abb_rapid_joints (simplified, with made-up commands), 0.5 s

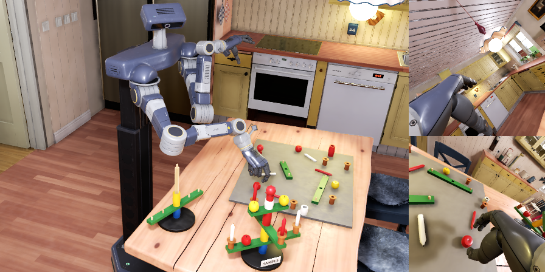R joints 33 74 -94 87 39 -70 79, 588 -127 81, 2 9 -100, 97 -26 0, 48, tips 15 15 124, 24 78 126, 6 78 125, -10 40 66, -21 39 59. L joints -49 66 9 131 -104 -81 -14, 338 299 479, 38 66 -64, -32 -55 -77, 96, tips 15 12 123, 21 -106 124, 4 -106 125, -13 -107 122, -28 -104 102. Torso joints 697. Base. Camera 984 -1628 1063, -35 81 -46, 91 42 4
T_ROB_R: MoveAbsJ [33.2,73.9,-93.8,87.0,39.0,-70.5,79.3], v10, fine, tool0;
T_ROB_R: g_MoveTo 47.8;
T_ROB_R: Set_thumb [14.6,15.1,124.3];
T_ROB_R: Set_index [23.7,77.8,125.6];
T_ROB_R: Set_middle [6.5,78.0,125.3];
T_ROB_R: Set_ring [-9.9,40.0,66.1];
T_ROB_R: Set_little [-21.4,38.9,59.5];
T_ROB_L: MoveAbsJ [-49.4,65.8,8.6,131.0,-103.9,-81.1,-14.0], v10, fine, tool0;
T_ROB_L: g_MoveTo 96.0;
T_ROB_L: Set_thumb [15.1,12.0,123.1];
T_ROB_L: Set_index [21.1,-105.7,124.2];
T_ROB_L: Set_middle [4.0,-106.2,125.3];
T_ROB_L: Set_ring [-12.5,-106.9,121.5];
T_ROB_L: Set_little [-28.1,-104.4,102.2];
Set_torso [697.2];
Set_base [0.0,0.0,0.0];

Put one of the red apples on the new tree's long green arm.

T_ROB_R: MoveAbsJ [32.7,70.9,-95.5,84.8,35.8,-68.4,79.9], v60, fine, tool0;
T_ROB_R: g_MoveTo 47.6;
T_ROB_R: Set_thumb [14.7,15.1,124.3];
T_ROB_R: Set_ring [-9.9,40.0,65.6];
T_ROB_R: Set_little [-20.7,39.0,59.0];
T_ROB_L: MoveAbsJ [-49.4,65.8,8.6,130.9,-103.9,-81.1,-14.0], v10, fine, tool0;
